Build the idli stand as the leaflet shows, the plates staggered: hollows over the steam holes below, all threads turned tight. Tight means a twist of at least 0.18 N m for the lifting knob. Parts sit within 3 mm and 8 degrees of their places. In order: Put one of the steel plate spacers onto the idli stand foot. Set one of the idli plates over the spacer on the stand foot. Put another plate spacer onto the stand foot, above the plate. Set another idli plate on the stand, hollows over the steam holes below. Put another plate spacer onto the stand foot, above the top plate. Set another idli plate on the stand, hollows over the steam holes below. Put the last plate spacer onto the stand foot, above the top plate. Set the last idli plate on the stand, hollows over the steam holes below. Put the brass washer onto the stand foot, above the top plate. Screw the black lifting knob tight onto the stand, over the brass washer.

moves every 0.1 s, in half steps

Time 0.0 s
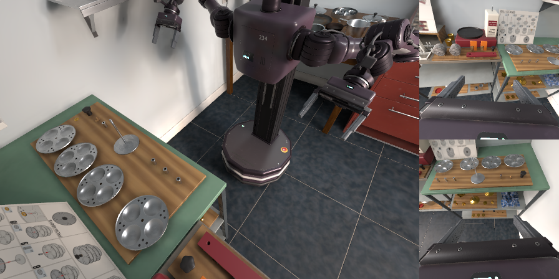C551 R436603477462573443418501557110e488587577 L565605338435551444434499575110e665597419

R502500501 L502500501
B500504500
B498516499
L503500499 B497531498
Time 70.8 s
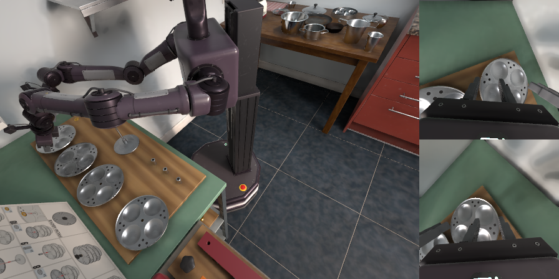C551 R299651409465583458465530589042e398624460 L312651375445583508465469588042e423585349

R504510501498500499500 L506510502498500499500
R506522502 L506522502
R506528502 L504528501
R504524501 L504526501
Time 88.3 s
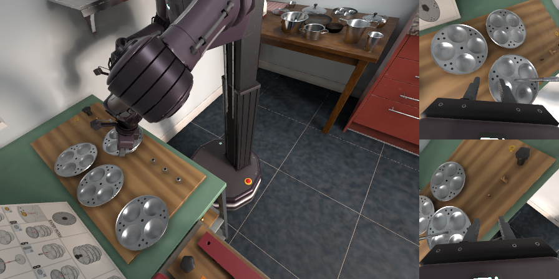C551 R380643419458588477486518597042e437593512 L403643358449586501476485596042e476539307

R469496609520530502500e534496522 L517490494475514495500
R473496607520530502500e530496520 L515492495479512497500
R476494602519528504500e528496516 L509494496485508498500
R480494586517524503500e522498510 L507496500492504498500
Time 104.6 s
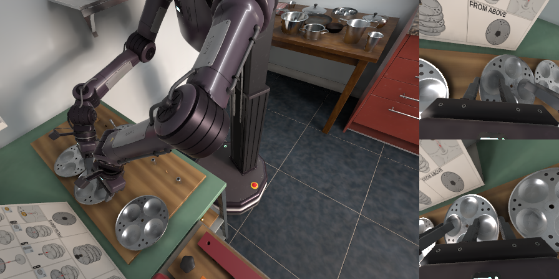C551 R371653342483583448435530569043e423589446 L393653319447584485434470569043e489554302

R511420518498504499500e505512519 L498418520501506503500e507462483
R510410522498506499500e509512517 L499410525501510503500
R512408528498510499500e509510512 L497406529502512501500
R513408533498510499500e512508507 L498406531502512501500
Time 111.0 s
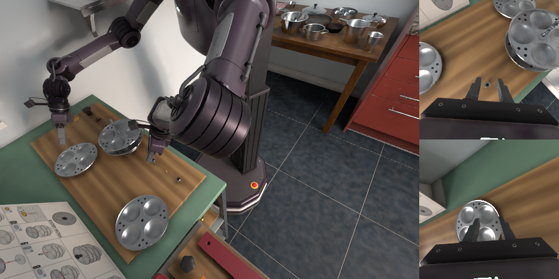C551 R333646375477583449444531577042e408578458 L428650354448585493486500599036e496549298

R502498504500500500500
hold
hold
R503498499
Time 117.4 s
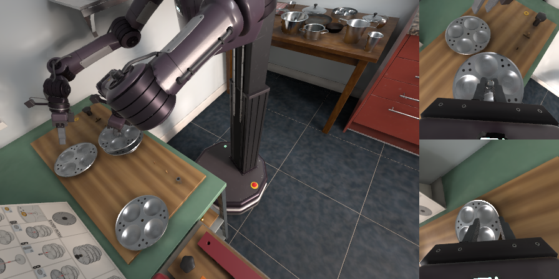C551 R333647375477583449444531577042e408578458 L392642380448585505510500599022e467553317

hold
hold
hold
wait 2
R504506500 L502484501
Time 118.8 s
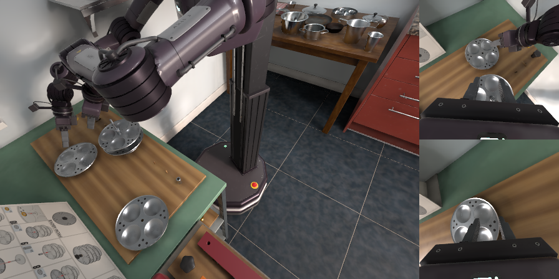C551 R333651375477583450443531576042e408578456 L380619370445584501486489598042e467544313

L441552443512472503500
L445564447512470503500
L449568452514470504500
L451570453514470504500
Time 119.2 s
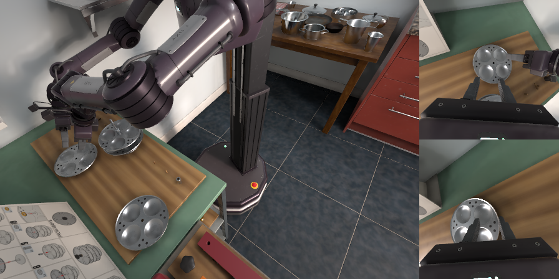C551 R333651375477583450443531577042e408578456 L367634358445583498464479591042e466552317

L449570452514470504500
L451568453512472503500
L458562457511474502500
L470546469510480503500
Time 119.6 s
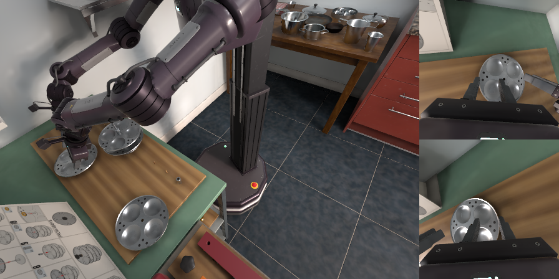C551 R333652375477583450443531577042e408578456 L356648349445583494447471579042e461560327

L481528480505488503500
L493512492502494501500
hold
L504498500
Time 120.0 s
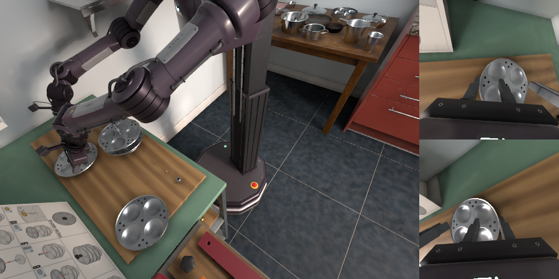C551 R333651375477583450443531577042e408578456 L354651347445583493444469577042e460562331

L503498499
hold
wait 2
R507496500
hold
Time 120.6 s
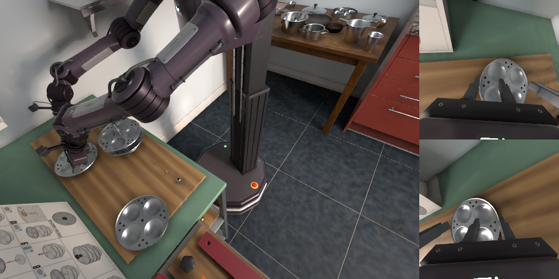C551 R333651375477583450443531576042e409578456 L354651347445583493444469577042e460562331

hold
hold
R505508503 L504510500
R504520505499502502500 L504522500
R503526502 L503526502
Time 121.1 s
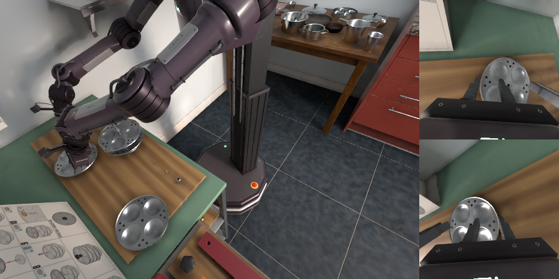C551 R333654375477583450444531577042e409579456 L354654347445583493444469577042e460563333

R503524502 L501522503
R506516497 L502518504
R510510494 L500510507
R511502493 L499502506
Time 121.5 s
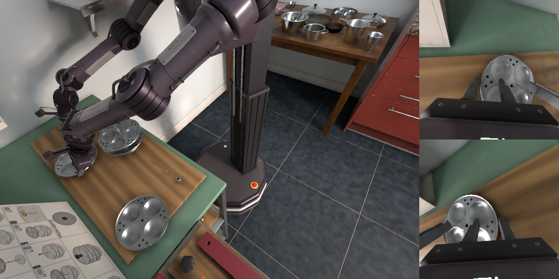C551 R334659375476583450444531577042e409579454 L354659348445583493444469577042e459566336

R511498493 L498498508
hold
L500498507502500501500
L500496507
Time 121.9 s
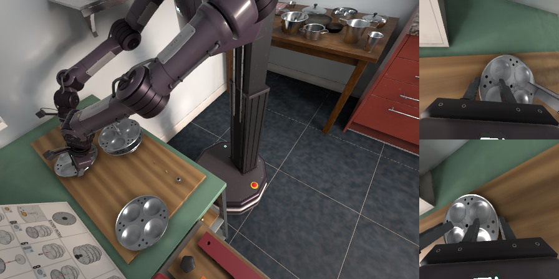C551 R334659374476583450444530577043e410579454 L353659348445583493443470577043e458566338

hold
hold
Re506500482
Re512508479
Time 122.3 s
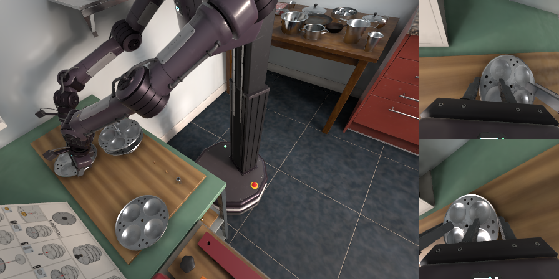C551 R334659374476583450444530577043e410580453 L353659348445583493443469576043e458566338

Re514508480
Re512508479
Re512506479
Re512504479
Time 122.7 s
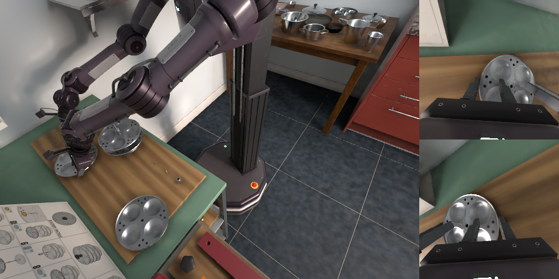C551 R334659374476583450444530577043e414583451 L353659348445583492443470576043e458566338

hold
hold
hold
R507480495 L500480507
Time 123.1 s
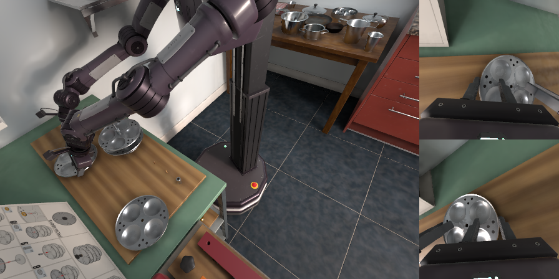C551 R334659374476583450444530577043e416584450 L353659348445583492443470576044e458566338

R509464496 L503464506
R518446501498502499500 L509444508501504503500
R529432505498508499500 L516430512502510501500
R541422512498512499500e538536522 L523420513502514501500
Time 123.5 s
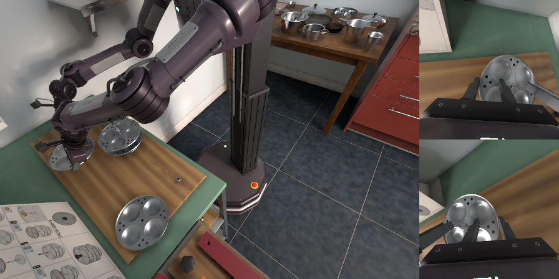C551 R338646376474583451447530580043e419588455 L355647349445583495446470579043e460561329

R550418517498514499500e546538517 L530416515502518501500e519460446
R554418519498516499500e545532510 L534416517502518501500e522458450
R556420519498518499500e544526500 L534418517502518501500e522462457
R561426522498518499500e548524493 L539424520502520501500e526466459
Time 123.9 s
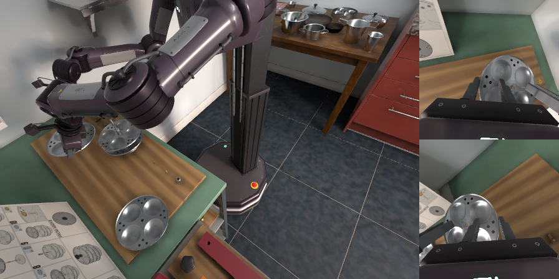C551 R349629381468583455458531586043e431597459 L363629351444583502457470585043e466552317

R568432523498516499500e555522485 L547430522502520501500
R576442528500516500500e565522484 L558440527502518501500
R586456531500516500500 L567454532502518501500
R591470534498516499500 L573470533503518499500
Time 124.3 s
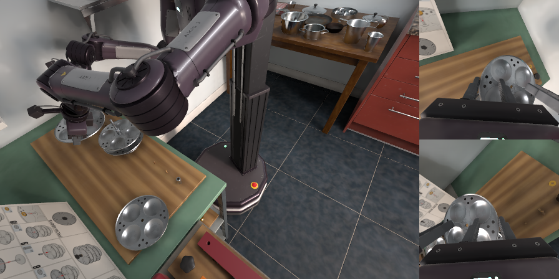C551 R364619386462583459468530590043e446602457 L374619355444583508468470590043e474547308

R593482535499514497500 L575480534503516499500
R591490534501514498500 L577486535502514501500
R588494532500512500500 L575494534500514500500
R568508526500510500500 L556508527500512500500
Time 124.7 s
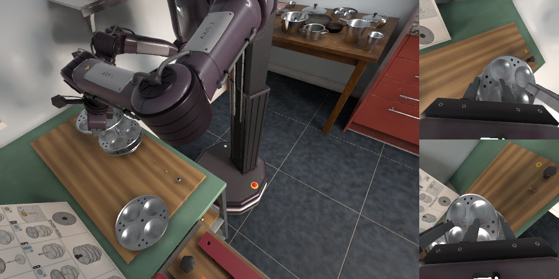C551 R384616393458583463478530593043e462606465 L391616362446583514477469592043e483546302

R544522516 L535520520
R519528507498502499500 L516526512503504499500
R506526501 L506526506
R502516501 L501514505
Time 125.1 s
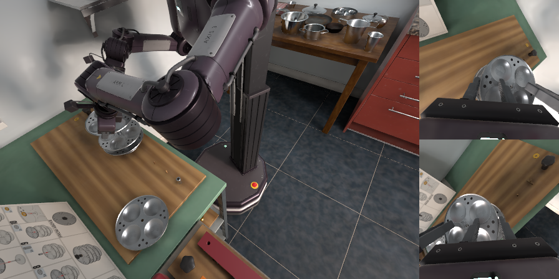C551 R389622395458583464481531593043e458604482 L395623364447583517480469593043e486549301

hold
hold
hold
hold
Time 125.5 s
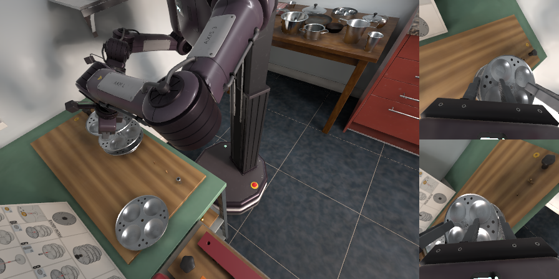C551 R389622396458583464481531593043e457603483 L395623364447583517480469593043e486549301

R503498499
hold
R503498499
R503500499 L501500505
R503504499 L501502505
R502504501 L501504505
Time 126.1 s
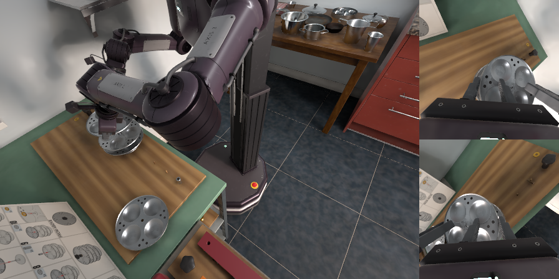C551 R389623395458583464481531593043e456603484 L395623364447583516480469593043e486549302

R502502501
hold
R503498499500500500500
hold
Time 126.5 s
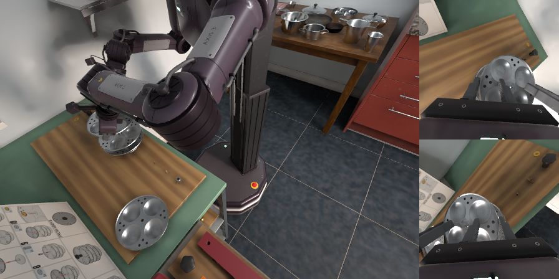C551 R389623396458583464481531593043e456603485 L395624364447583516480469593043e486549302

hold
R503510499499498497500 L502510504501500498500
R500526500500498496500 L502526504500498496500
R500542500501498494500 L504540505501498494500
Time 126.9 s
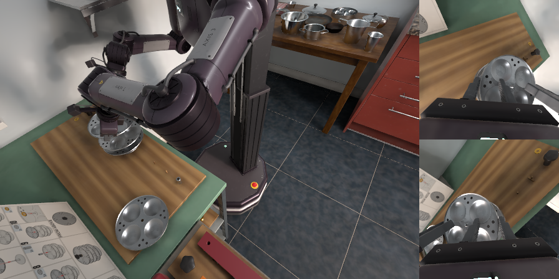C551 R389626395460584464481531593043e455603485 L395627364448584516479469593043e485551302

R500550500501496491500e492496507 L502548504502498492500
R501542498e493496508 L502544504
R503528499 L502528504
R502514504 L504514500
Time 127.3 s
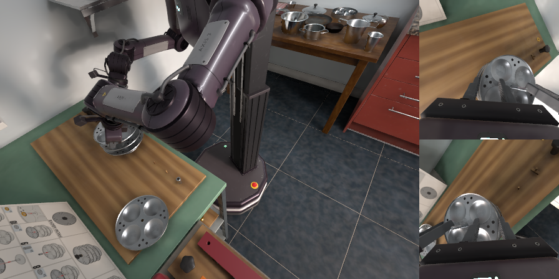C551 R389636395464586464481531593043e453601489 L395636364451586516477470592043e484554304

R500502507500500500500 L504502498
R499498513 L503498490
R498498515 L505498487
R499500509 L503498490
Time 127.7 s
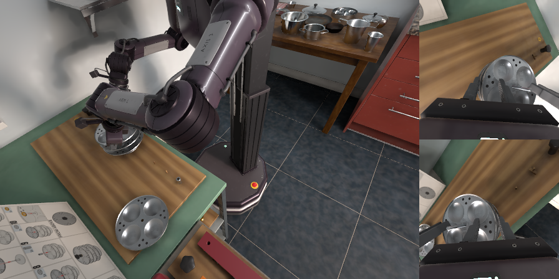C551 R388636398464586464481531593042e454601490 L396637362451586516477469592042e485554304

L502498497
hold
hold
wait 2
R501498503
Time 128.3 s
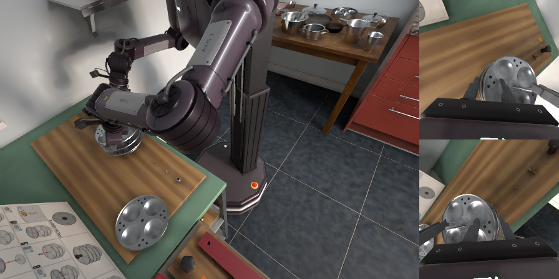C551 R388636398464586464481531593042e454601490 L396637361451586516477469592042e485554303

R499500502
hold
hold
hold
R500486507 L506484494
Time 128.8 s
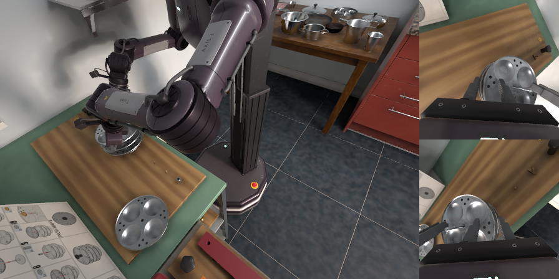C551 R388636398464586464481531593042e454601490 L396637361451586516477469592042e485554303

R493474512502498501500 L511474485500496500494
R472472505506492506500 L531478474495488497500e517484487
R448476493510484510500 L557492466490480497500e527486485
R431488483513480514500 L573508461488474497500e540494482
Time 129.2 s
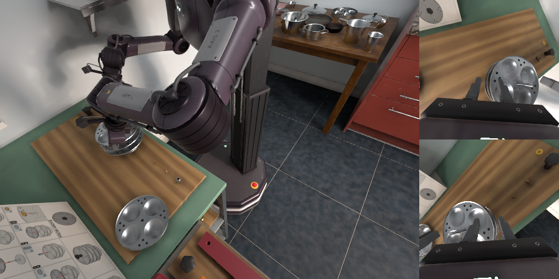C551 R381631399463586465473526593042e452603483 L403633356451587509469473591036e490551300

R423498477514478515500 L586522459486472496500e543502486
R420500475514476515500 L592524461484474495500
R421500473514476515500 L594524462486474496500
R426500476514478515500 L594526462486474496500
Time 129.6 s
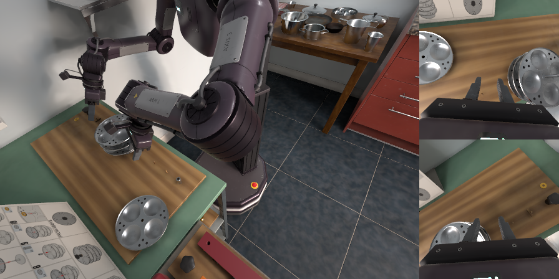C551 R363631393459585468455511588042e433597479 L422638346453588489450484585036e501551297

R436500479513480514500 L594526462486474496500
R452500484509484512500 L594528462486474496500
R468500491505490507500e476484489 L591530462486474496500
R488498497 L586532467489474496500
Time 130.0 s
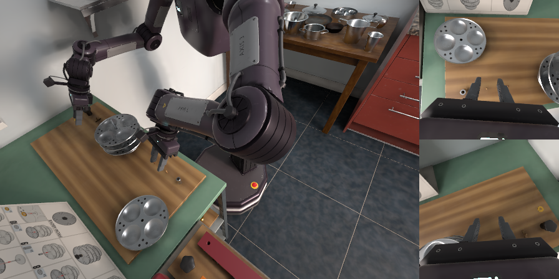C551 R352632389456584470444500583042e423592477 L442644337460587471433494574036e512552296

L578530469489476496500
R502498501 L560524477490484497500
L540516486494490499500
L519508490496494500500
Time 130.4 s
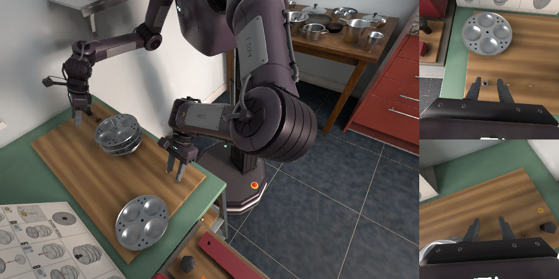C551 R351632389456584469444500583042e423592477 L456650332466585460424500564036e517552295

hold
L503500502
hold
L502500501
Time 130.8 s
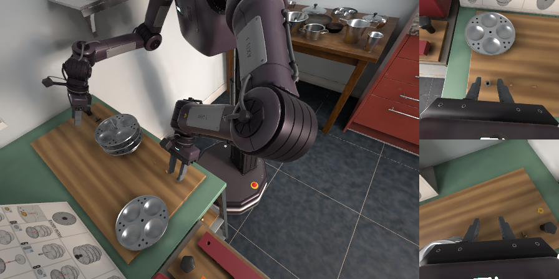C551 R351632389456584469444500583042e423592477 L456650331467585459423500564036e517552295

L503512499
L501524498
L501532498
L501538498
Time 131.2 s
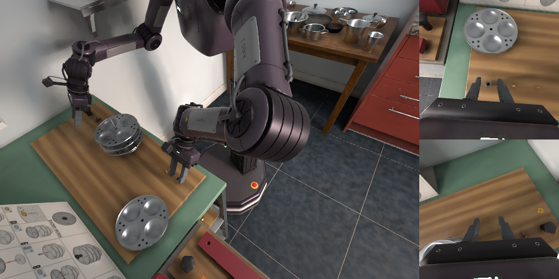C551 R351632389456584469444500583042e423592477 L456654331467585459423500564036e514553295

L503532499
L502522501
L502512501
hold
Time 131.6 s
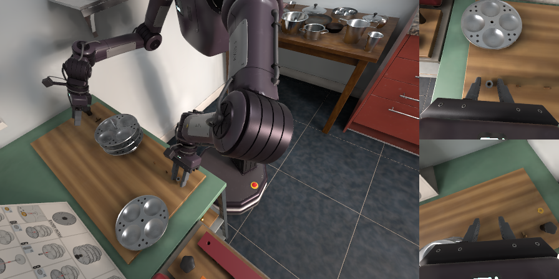C551 R351632389456584469444500583042e423592477 L456661330467585459423500564036e510554296

hold
L503498502499500502473
hold
hold
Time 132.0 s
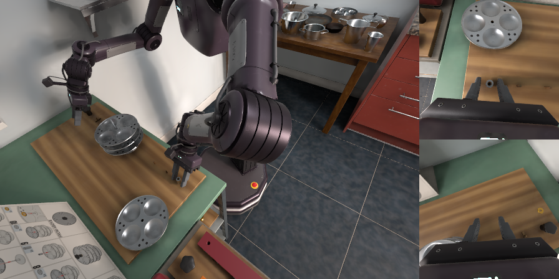C551 R351632389456584469444500583042e423592477 L457660330466585459423500564036e509553296

hold
hold
hold
hold
L502500501500500500494
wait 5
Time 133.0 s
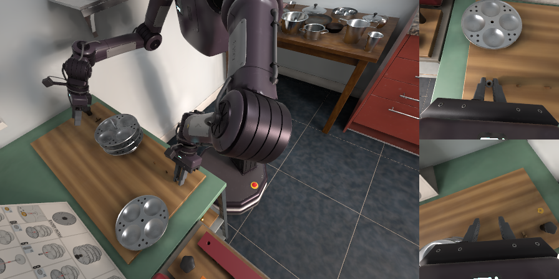C551 R351632389456584469444500583042e423592477 L457660330466585459423500564015e509553296

L502484501
L500466504500502500500
L488452514500506500500
L473444523500512500500e512502500
